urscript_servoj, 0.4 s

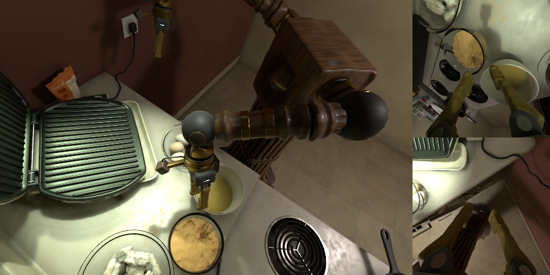R joints 114 28 69 70 118 71 -142, 606 -151 1085, 18 26 -95, 0 -97 -26, 34. L joints 132 31 26 74 -63 -79 29, 540 424 1066, -6 38 -92, 16 -91 -38, 34. Torso joints 408. Camera 647 575 1595, -25 -51 -82, -97 19 18
servoj([1.9869, 0.4923, 1.2083, 1.2277, 2.0526, 1.2391, -2.4738]) # right
rq_move(168) # right
servoj([2.3123, 0.5363, 0.4485, 1.2937, -1.1029, -1.3840, 0.5124]) # left
rq_move(168) # left
set_torso([0.408])

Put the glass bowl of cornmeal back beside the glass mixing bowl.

halt
